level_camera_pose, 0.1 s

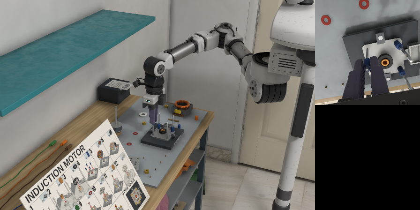R 2 810 1448, 0 100 -1, 39 1 92, 11. Base. Camera 1733, 1 46 89, 100 -2 0
R500702612500600499539501592011 B500500500

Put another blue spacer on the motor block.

R500710612500600499539501592008
